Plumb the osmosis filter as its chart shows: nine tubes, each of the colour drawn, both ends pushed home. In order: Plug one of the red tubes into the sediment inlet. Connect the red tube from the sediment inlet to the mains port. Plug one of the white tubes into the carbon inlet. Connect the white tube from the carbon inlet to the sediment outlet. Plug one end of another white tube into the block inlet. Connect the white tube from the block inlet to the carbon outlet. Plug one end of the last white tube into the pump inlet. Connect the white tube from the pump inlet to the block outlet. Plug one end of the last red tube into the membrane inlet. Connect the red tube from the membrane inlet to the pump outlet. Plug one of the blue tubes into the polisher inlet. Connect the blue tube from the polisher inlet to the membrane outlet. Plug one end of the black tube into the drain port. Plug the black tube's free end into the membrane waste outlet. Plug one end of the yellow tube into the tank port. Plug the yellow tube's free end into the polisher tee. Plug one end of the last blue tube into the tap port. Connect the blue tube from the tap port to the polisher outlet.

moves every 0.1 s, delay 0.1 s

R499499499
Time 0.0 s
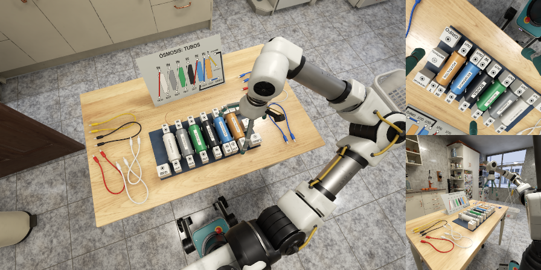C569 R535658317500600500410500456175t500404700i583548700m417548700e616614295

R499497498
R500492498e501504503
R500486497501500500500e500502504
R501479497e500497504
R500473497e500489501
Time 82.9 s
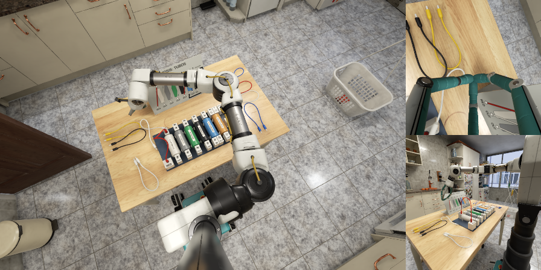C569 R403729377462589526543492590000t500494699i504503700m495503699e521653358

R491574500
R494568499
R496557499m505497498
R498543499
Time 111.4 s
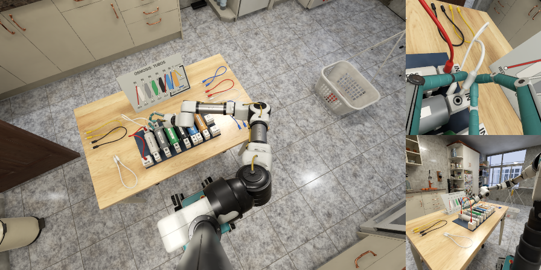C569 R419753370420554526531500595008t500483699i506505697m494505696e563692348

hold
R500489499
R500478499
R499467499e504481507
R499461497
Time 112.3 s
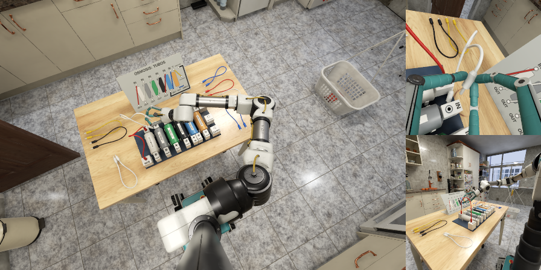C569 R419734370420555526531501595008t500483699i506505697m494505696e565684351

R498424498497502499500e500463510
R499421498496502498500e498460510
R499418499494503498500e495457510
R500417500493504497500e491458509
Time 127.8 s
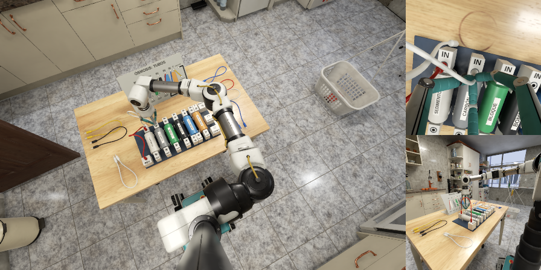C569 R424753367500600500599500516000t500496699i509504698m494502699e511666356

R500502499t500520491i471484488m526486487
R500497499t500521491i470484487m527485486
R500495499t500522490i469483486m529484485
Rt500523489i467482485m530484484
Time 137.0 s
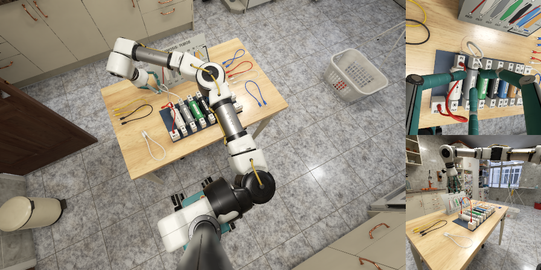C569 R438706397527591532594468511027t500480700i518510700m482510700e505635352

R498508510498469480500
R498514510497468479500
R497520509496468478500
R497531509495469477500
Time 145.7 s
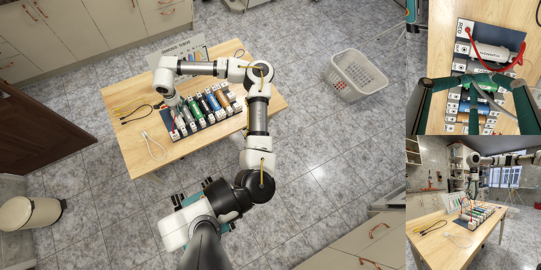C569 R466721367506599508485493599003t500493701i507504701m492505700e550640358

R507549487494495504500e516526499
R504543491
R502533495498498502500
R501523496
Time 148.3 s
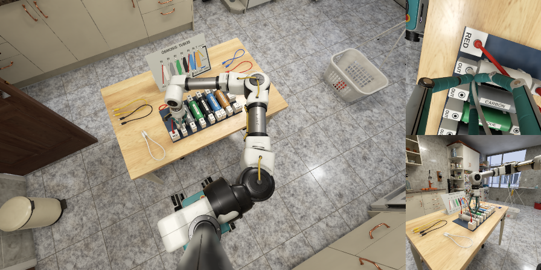C569 R466749363499600500478500598003t500493701i506504701m492505700e552655359

R504509495
R502511496
R501511497
R501509498
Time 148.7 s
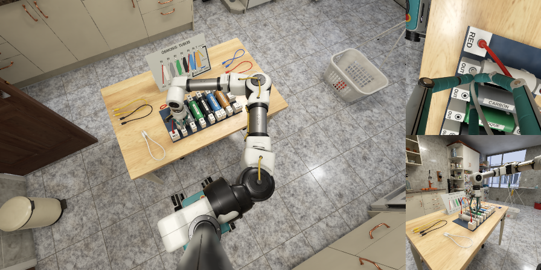C569 R467750362499600500478499598003t500494701i506505700m492506700e553656359

hold
hold
hold
R500503498
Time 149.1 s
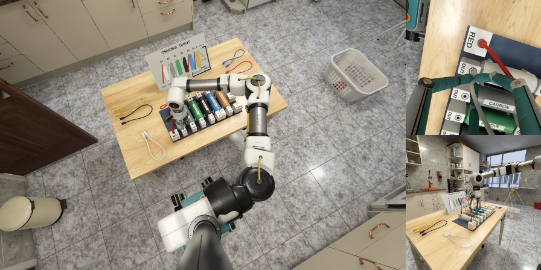C569 R467751363499600501478499598003t500494700i506505700m492506700e553656359

R500500497
R499497497
R499496497
R500497497
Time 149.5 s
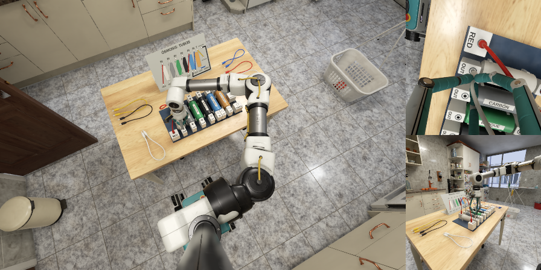C569 R467750362499600500478499598003t500494700i506505700m492506700e553656359

hold
hold
hold
hold
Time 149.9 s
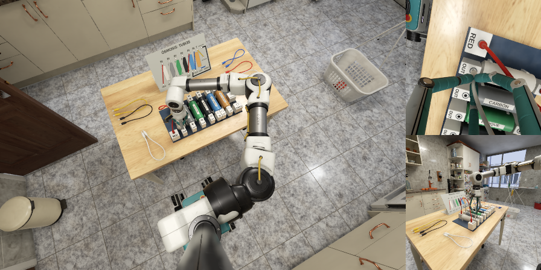C569 R467749362499600500478500598003t500494700i506505700m492506700e553656359

hold
Rt500519492i478486489m521487490
Rt500516494i482489492m517489493
R500502499t500514495i485490494m515490494
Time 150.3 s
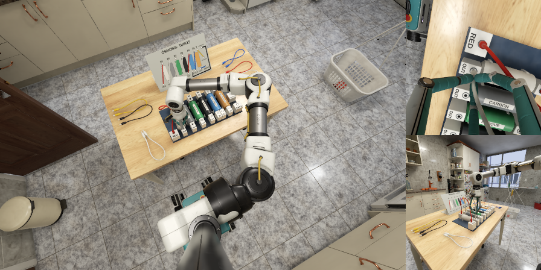C569 R467749361499600500478500598003t500494700i506505700m492506700e553656359

R500503499t500512496i487491495m513492495
R500504498t500511496i488492495m511493495
R500505498t500510497i489493496m510493496
Ri490493496m509494497
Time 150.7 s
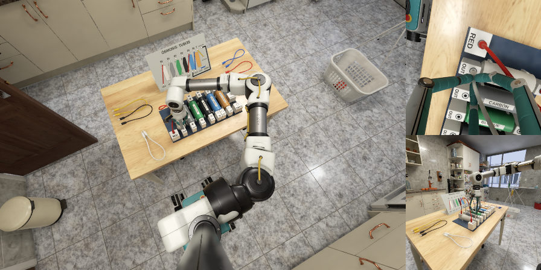C569 R467749362499600500478500598003t500494701i507505700m492506700e553656359

Rt500509497
Ri491494497
Rt500508497m508494497
hold
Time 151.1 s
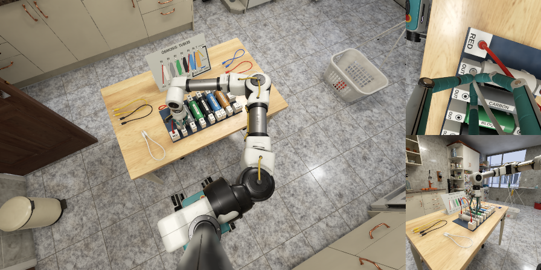C569 R467750362499600500478500598003t500494701i507505701m492506700e553656359

hold
R501508498t500520492i477486489m523486490
R501513498t500537481i457474472m543474473
R501519499t500552467i439464450m560464451
R502524499t500554465i437463447m563463448
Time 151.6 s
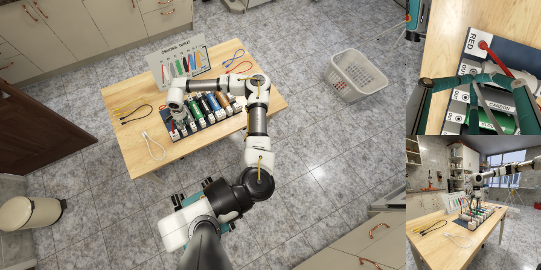C569 R466751362499600500478500598002t500494700i506505700m492506700e553657359

R502526500
R504529499m562464449
R503524500i438465450m562465451
hold
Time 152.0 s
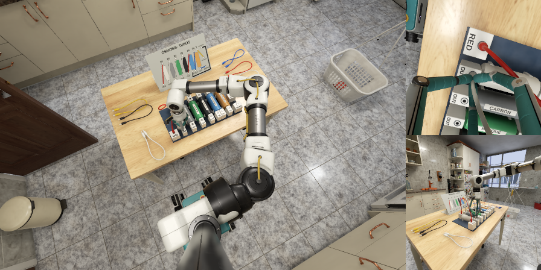C569 R466754363499600501478499598002t500492697i506503697m492504697e552659361

Ri439465452m561465453
R503521499t500555470
R503512499
R503504499
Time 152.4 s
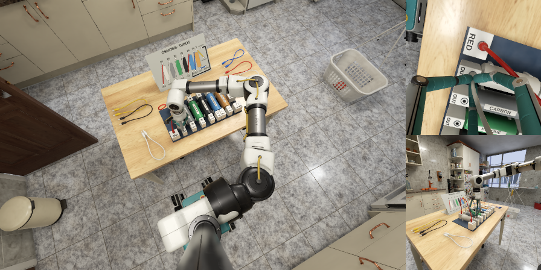C569 R466754364499600501478499598002t500492696i506503696m492503696e552659361

R502502499
hold
hold
hold
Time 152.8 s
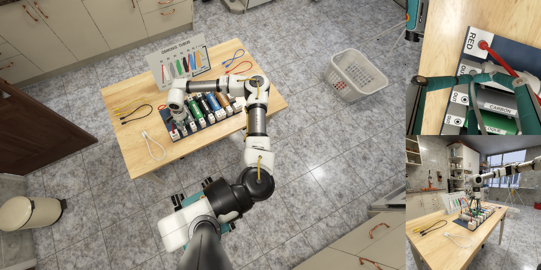C569 R466753362499600500478500598002t500492697i506502697m492503697e553658360

hold
hold
R501500498
R501495498
R501495498
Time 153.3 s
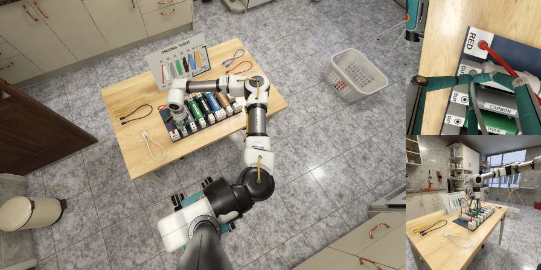C569 R466753362499600500478500598002t500492697i506502697m492503697e553658359

Rt500556469
R500502497t500554472i441467456m559467457
R500506498t500547478i448471465m552471466e499501500
R500504498t500541483i455476474m545476474
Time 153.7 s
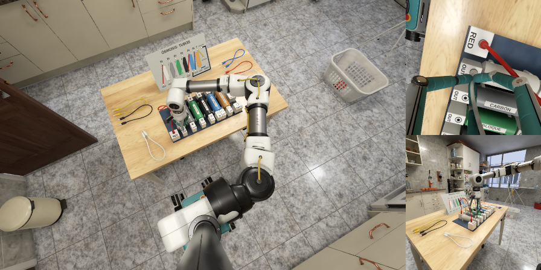C569 R467752361500600500478500598002t500492697i506502697m492503697e553658358

R500501498t500537486i460478478m540478479
Rt500526490i471485485m531482485
Rt500506497i491495496m512492496
R500502500t500493500i505503500m498499500
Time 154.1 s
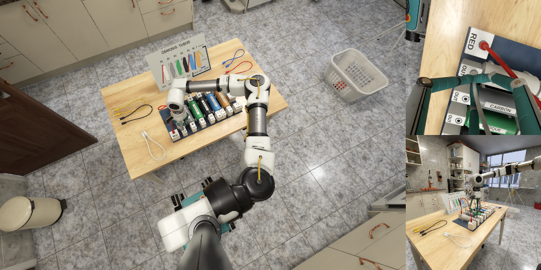C569 R467752361499600500478500598001t500495699i505503699m492506699e553657359

Rt500492501i507505501m496501501
Rt500492501i508507501m495502501
R500499499t500495501i507506502m495502501
R500490499t500493500i510507500m493504500
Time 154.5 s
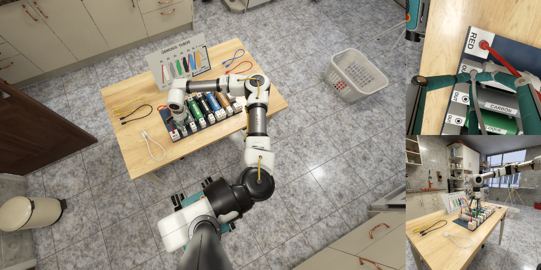C569 R467753361500600500478500598013t500487699i511506699m489507699e553657359

R500481499t500490500i513508500m491505500
R500471499t500492500i513508500m493504500
R499464499t500505500i500500501m504498500
R499456498500501500500t500505500i497498500m504498500
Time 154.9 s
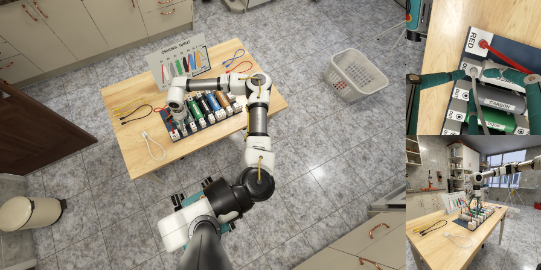C569 R467748361499600500478500598037t500476700i524515699m480511699e554655359

R498449498500503500500t500505500m504498500
R497444497500508499500t500505500i495496500m505497500
R495441497500515499500i496497500e498472499
R492442496500523499500t500505500i496497500m505497500
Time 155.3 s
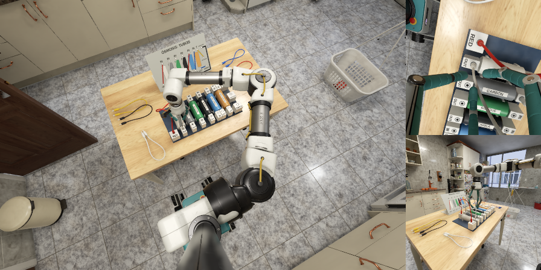C569 R467733361499600500481500598026t500483700i520512700m485509700e555648358

R489446495500530500500t500505500i495497500m505497500
R487454494500535500500t500505500i495497500m505497500
R485462494499539500500t500505500i495497500m505497500
R484471493499541499500t500505500i495497500m505497500
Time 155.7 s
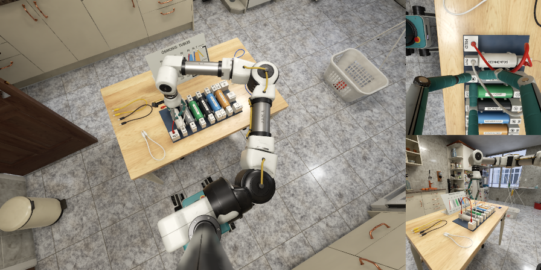C569 R464714360500600500512500599011t500491700i514508700m491505700e552639358

R483476493500541499500t500505500i495497500m505497500e484484499
R482480492500541499500t500504500i495497500e484486499
R482483492500541500500i495497500e485485498
R481487492500542500500i495497500e485491499
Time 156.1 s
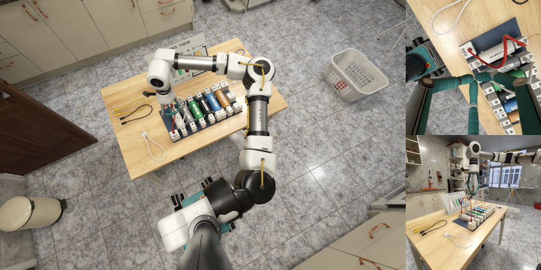C569 R458706358500600500556500583001t500495700i508505700m495504701e547634358

R481490492500542500500t500503499i498499499m503497498e484492499
R481492492500541500500t500507497i494497497m508495496e484493499
R480493492500541500500
R480495492501541500500m508495497
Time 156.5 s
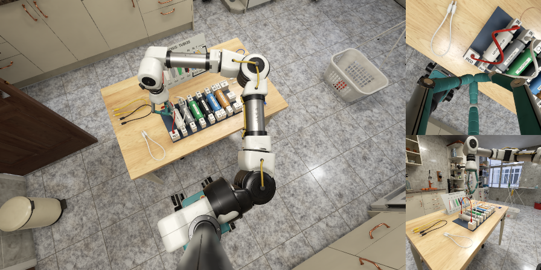C569 R452702356500600499588500547000t500495700i506504700m495503700e541630357

R480496491501542500500t500506498
R480497491500542500500
R480498491500541500500
R480499492500541500500
